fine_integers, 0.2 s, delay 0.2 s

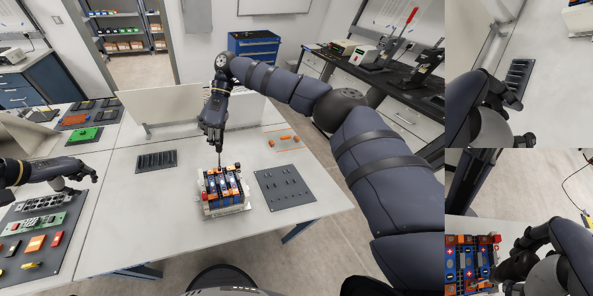R 513 -11 304, 0 0 -100, -91 42 0, 28, tips 15 24 124, 24 68 125, 6 67 125, -10 40 66, -21 39 59. L 389 401 243, 0 0 -100, -82 57 0, 19, tips 15 -23 125, 16 -70 125, 6 -43 74, -10 -40 66, -21 -39 59. Base. Camera 129 -4 677, 67 -4 -74, -5 -100 0
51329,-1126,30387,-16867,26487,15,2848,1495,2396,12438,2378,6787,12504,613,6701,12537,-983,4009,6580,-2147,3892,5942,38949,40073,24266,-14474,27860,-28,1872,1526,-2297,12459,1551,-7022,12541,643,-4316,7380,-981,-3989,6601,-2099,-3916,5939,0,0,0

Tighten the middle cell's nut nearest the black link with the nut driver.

51373,-1143,30329,-14495,27857,16,1121,1695,4296,11938,2278,5887,12304,613,5801,12237,-978,4007,6051,-1991,3895,5420,38957,40059,24270,-14474,27860,-23,1860,1565,-2331,12461,1539,-6991,12539,636,-4368,7386,-987,-3982,6604,-2070,-3920,5943,12,2,1
